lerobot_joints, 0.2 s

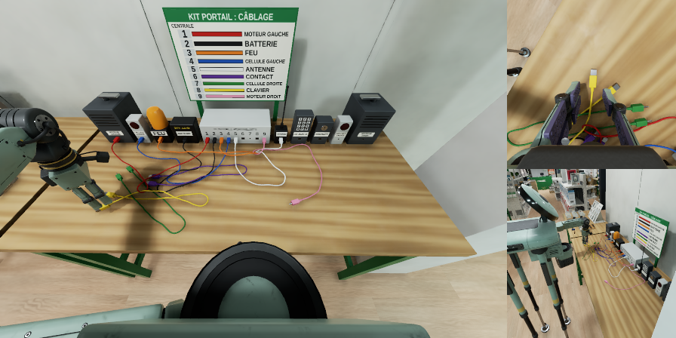R joints -106 107 91 94 -102 -90 -116, 495 468 58, -5 7 -100, 78 62 0, 38. Torso joints 580. Base. Head 0 50. Camera 233 0 505, 64 0 -77, 0 -100 0
{"j1.pos": -106.2, "j2.pos": 107.2, "j3.pos": 90.7, "j4.pos": 94.3, "j5.pos": -102.4, "j6.pos": -90.2, "j7.pos": -116.1, "grip.pos": 32, "t1.pos": 579.9, "forward.pos": 0.0, "left.pos": 0.0, "turn_left.pos": 0.0, "pan.pos": 0.1, "tilt.pos": 50.3}

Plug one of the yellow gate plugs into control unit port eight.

{"j1.pos": -106.2, "j2.pos": 106.5, "j3.pos": 91.2, "j4.pos": 94.4, "j5.pos": -101.6, "j6.pos": -89.7, "j7.pos": -115.2, "grip.pos": 19, "t1.pos": 579.8, "forward.pos": 0.0, "left.pos": 0.0, "turn_left.pos": 0.0, "pan.pos": 0.0, "tilt.pos": 50.3}
